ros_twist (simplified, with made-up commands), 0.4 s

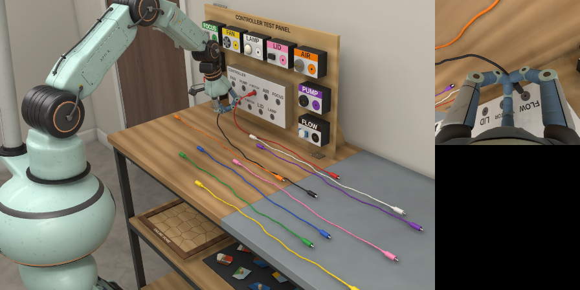R 629 127 68, 26 -1 -97, 87 43 23, 0, tips 0 0 132, 9 5 131, -8 6 131. Base. Camera -431 -1259 828, 53 72 -45, 79 -62 -7

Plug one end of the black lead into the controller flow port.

twist: {linear: {x: 0.033, y: -0.002, z: -0.001}, angular: {x: 0.01, y: 0.05, z: -0.01}}
gripper: {position: 0.000}
thumb: {thumb_x: 0.000, thumb_y: -0.004, thumb_z: 0.004}
index: {index_x: 0.005, index_y: 0.003, index_z: 0.005}
middle: {middle_x: -0.005, middle_y: 0.003, middle_z: 0.005}
cmd_vel: {linear: {x: 0.000, y: 0.000}, angular: {z: 0.000}}
